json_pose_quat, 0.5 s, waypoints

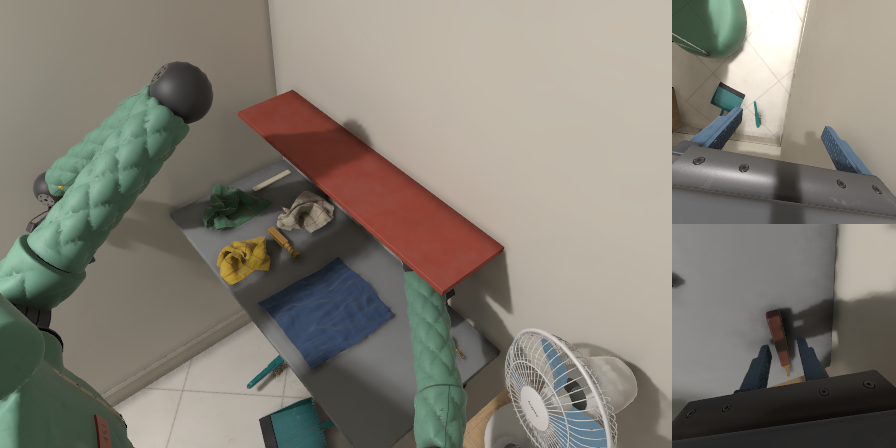R 922 -105 26, 12 -38 -92, 99 0 13, 37. L 253 606 101, 0 0 -100, 0 100 0, 110. Base. Camera 285 -556 1164, 39 57 -72, 82 -57 0
{"right": {"position": [0.922, -0.105, 0.026], "rotation": [0.183, 0.701, 0.683, -0.091], "gripper": 0.037}, "left": {"position": [0.253, 0.606, 0.101], "rotation": [0.001, 0.000, -1.000, 0.001], "gripper": 0.110}, "base": [0.000, 0.000, 0.000]}

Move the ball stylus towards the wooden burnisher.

{"right": {"position": [0.920, -0.105, 0.016]}, "left": {"rotation": [0.001, 0.000, -1.000, 0.000]}}
